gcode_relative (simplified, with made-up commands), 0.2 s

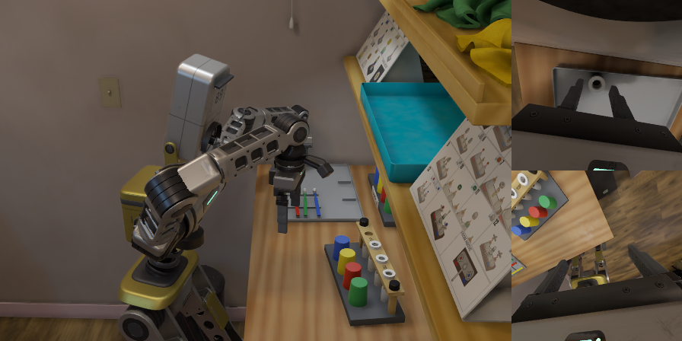R 367 -167 1230, 0 0 -100, 0 -100 0, 110. L 171 796 893, -3 17 -99, 99 17 0, 47. Base. Camera 633 -1291 1932, -26 85 -46, 96 29 -1

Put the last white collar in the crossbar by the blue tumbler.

T2 G91 G1 X-0.3 Y0.7 Z-1.3 A0.1 B0.1 C0.0 S47.5
